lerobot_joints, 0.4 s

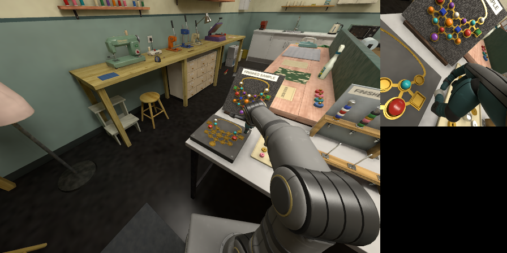R joints -18 4 -20 103 -25 44 46, 528 -51 80, 0 0 -100, 84 -55 0, 5, tips 16 26 91, 17 49 92, 6 38 53. Torso joints 407. Base. Head 8 42. Camera 39 170 528, 73 10 -68, 14 -99 0
{"j1.pos": -18.0, "j2.pos": 4.2, "j3.pos": -19.5, "j4.pos": 102.5, "j5.pos": -25.4, "j6.pos": 43.6, "j7.pos": 46.2, "grip.pos": 6, "thumb_x.pos": 15.6, "thumb_y.pos": 26.1, "thumb_z.pos": 90.9, "index_x.pos": 16.5, "index_y.pos": 49.2, "index_z.pos": 92.3, "middle_x.pos": 5.8, "middle_y.pos": 37.8, "middle_z.pos": 52.8, "t1.pos": 407.1, "forward.pos": 0.0, "left.pos": 0.0, "turn_left.pos": 0.0, "pan.pos": 8.0, "tilt.pos": 41.9}

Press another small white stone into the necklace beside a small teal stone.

{"j1.pos": -17.0, "j2.pos": 13.2, "j3.pos": -18.3, "j4.pos": 96.1, "j5.pos": -21.4, "j6.pos": 39.7, "j7.pos": 43.3, "grip.pos": 0, "thumb_x.pos": 16.8, "thumb_y.pos": 35.2, "thumb_z.pos": 86.8, "index_x.pos": 17.1, "index_y.pos": 40.4, "index_z.pos": 87.6, "middle_x.pos": 5.8, "middle_y.pos": 37.3, "middle_z.pos": 53.0, "t1.pos": 407.1, "forward.pos": 0.0, "left.pos": 0.1, "turn_left.pos": 0.0, "pan.pos": 8.0, "tilt.pos": 41.9}
